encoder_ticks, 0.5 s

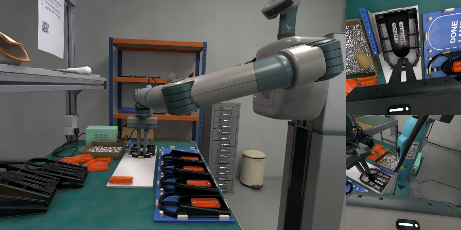R joints 74 74 -88 131 -148 44 -120, 622 -308 179, 77 29 -58, 35 -94 0, 36. L joints 73 4 -85 75 73 -88 -19, 630 -68 22, 0 0 -100, -100 -1 0, 13. Torso joints 657. Base. Camera 531 885 328, -4 -99 -13, -100 3 4
2887,2891,1045,3536,363,2546,680,36,2881,2099,1076,2902,2878,1042,1828,13,657,0,0,2048

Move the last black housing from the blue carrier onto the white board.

2887,2892,1046,3538,360,2545,682,26,2884,2101,1079,2906,2881,1037,1830,31,657,0,0,2048
